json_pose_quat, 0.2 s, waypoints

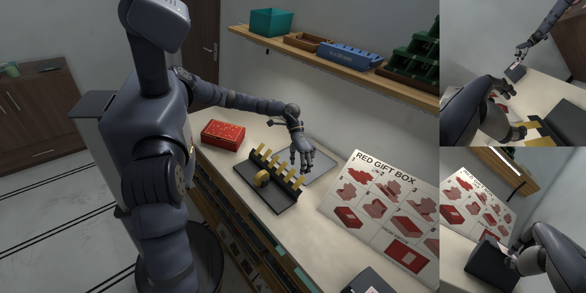R 602 -392 78, 72 39 -57, 51 27 82, 0, tips 15 38 125, 16 57 126, 6 43 74, -10 40 67, -21 39 60. L 539 57 189, 6 -30 -95, -20 93 -31, 60, tips 15 -10 124, 24 -84 125, 6 -85 125, -10 -40 66, -21 -40 59. Base. Camera 176 -498 807, 6 74 -67, 100 -6 2
{"right": {"position": [0.602, -0.392, 0.078], "rotation": [0.237, 0.455, 0.762, 0.396], "gripper": 0.000, "thumb": [0.015, 0.038, 0.125], "index": [0.016, 0.057, 0.126], "middle": [0.006, 0.043, 0.074], "ring": [-0.010, 0.040, 0.067], "little": [-0.021, 0.039, 0.060]}, "left": {"position": [0.539, 0.057, 0.189], "rotation": [0.015, -0.103, 0.982, -0.156], "gripper": 0.060, "thumb": [0.015, -0.010, 0.124], "index": [0.024, -0.084, 0.125], "middle": [0.006, -0.085, 0.125], "ring": [-0.010, -0.040, 0.066], "little": [-0.021, -0.040, 0.059]}, "base": [0.000, 0.000, 0.000]}

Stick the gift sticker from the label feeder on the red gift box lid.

{"right": {"position": [0.602, -0.392, 0.077], "thumb": [0.017, 0.052, 0.119], "index": [0.019, 0.039, 0.119], "middle": [0.006, 0.043, 0.072], "ring": [-0.010, 0.040, 0.064], "little": [-0.021, 0.039, 0.058]}, "left": {"index": [0.023, -0.084, 0.125], "middle": [0.006, -0.084, 0.125], "little": [-0.022, -0.040, 0.060]}}
